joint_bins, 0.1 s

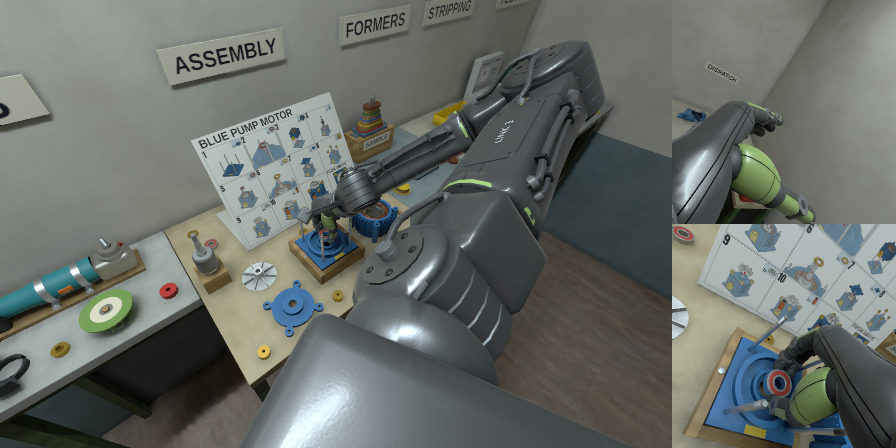R joints 45 111 -85 127 28 -39 91, 285 -506 901, 0 0 -100, 83 -56 0, 27, tips 15 25 124, 24 67 126, 6 67 125, -10 42 56, -22 42 51. L joints 12 109 28 136 43 -73 150, 432 335 1412, 95 -26 -16, -30 -91 -29, 96, tips 15 12 123, 21 -106 124, 4 -106 125, -13 -107 122, -28 -104 102. Torso joints 456. Base. Head -65 45. Camera 54 -74 1428, 30 -64 -71, -91 -43 0

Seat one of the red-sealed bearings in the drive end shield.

129 127 125 126 125 131 130 33 128 128 128 128 128 128 128 128 128 128 128 128 128 128 128 128 128 128 128 128 128 128 255 128 128 128 128 128 128 128 128 128 128 128 128 128 128 128 128 128 128 128 128 128
